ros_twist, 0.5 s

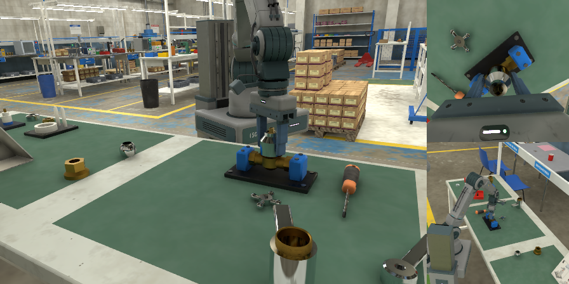R 459 -254 81, 0 0 -100, -100 9 0, 59. Base. Camera 964 -731 325, -80 51 -32, 54 84 -4

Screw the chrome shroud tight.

twist: {linear: {x: 0.000, y: 0.000, z: 0.001}, angular: {x: 0.00, y: 0.00, z: 0.62}}
gripper: {position: 0.059}
cmd_vel: {linear: {x: 0.000, y: 0.000}, angular: {z: 0.000}}
